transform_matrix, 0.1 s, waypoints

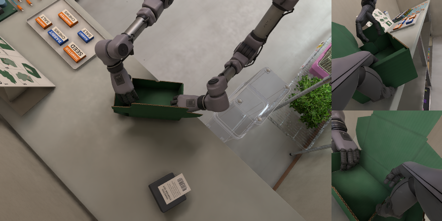R 675 -14 946, -18 22 -96, 53 84 9, 52, tips 16 15 124, 24 82 125, 5 82 125, -14 82 122, -36 83 109. L 546 160 870, -1 -25 -97, -64 75 -18, 18, tips 15 -30 125, 22 -64 125, 5 -63 126, -12 -64 121, -33 -70 109. Base. Camera 975 252 1961, -31 -10 -95, -64 76 13
right matrix: -0.828 0.529 -0.185 0.675 0.490 0.844 0.220 -0.014 0.272 0.092 -0.958 0.946; gripper: 0.052; thumb: 0.016 0.015 0.124; index: 0.024 0.082 0.125; middle: 0.005 0.082 0.125; ring: -0.014 0.082 0.122; little: -0.036 0.083 0.109
left matrix: -0.772 -0.635 -0.014 0.546 -0.613 0.751 -0.246 0.160 0.167 -0.181 -0.969 0.870; gripper: 0.018; thumb: 0.015 -0.030 0.125; index: 0.022 -0.064 0.125; middle: 0.005 -0.063 0.126; ring: -0.012 -0.064 0.121; little: -0.033 -0.070 0.109
base: 0.000 0.000 0.000

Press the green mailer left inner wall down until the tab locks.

right matrix: -0.829 0.529 -0.183 0.673 0.488 0.843 0.224 -0.015 0.273 0.096 -0.957 0.941; gripper: 0.059; thumb: 0.014 0.008 0.124; middle: 0.005 0.081 0.125; ring: -0.014 0.081 0.121; little: -0.036 0.082 0.109
left matrix: -0.769 -0.639 -0.027 0.545 -0.613 0.748 -0.255 0.159 0.183 -0.180 -0.967 0.867; gripper: 0.017; thumb: 0.015 -0.032 0.124; ring: -0.012 -0.063 0.121; little: -0.033 -0.069 0.109
